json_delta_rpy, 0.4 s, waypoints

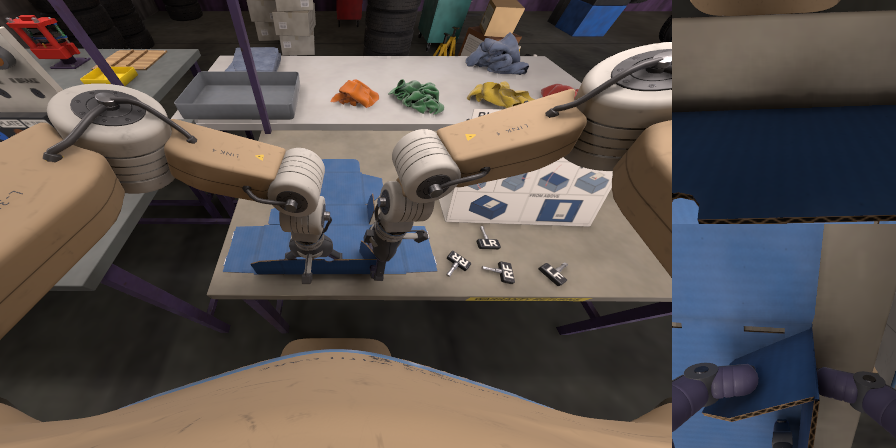R 337 -88 44, 5 10 -99, -100 0 -5, 30, tips 0 -23 131, 0 24 131. L 337 51 18, 7 -1 -100, 0 100 -1, 86, tips 0 52 146, 0 -51 147. Base. Head 0 55. Camera 93 -1 551, 57 0 -82, 0 -100 0

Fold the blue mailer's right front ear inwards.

{"right": {"position": {"x": -2.8, "y": 20.4, "z": 0.5}, "rotation": {"roll": 0.2, "pitch": -0.2, "yaw": 0.0}, "grip": 0.06, "thumb": {"thumb_x": 0.0, "thumb_y": 9.0, "thumb_z": -6.2}, "index": {"index_x": 0.0, "index_y": -19.1, "index_z": -10.6}}, "left": {"position": {"x": -0.4, "y": 0.6, "z": -7.2}, "rotation": {"roll": -0.4, "pitch": 0.1, "yaw": -0.1}, "thumb": {"thumb_x": 0.0, "thumb_y": -1.5, "thumb_z": 0.4}, "index": {"index_x": 0.0, "index_y": -1.7, "index_z": 0.5}}, "base": {"forward": -0.1, "left": 0.0, "turn_left": 0.0}}
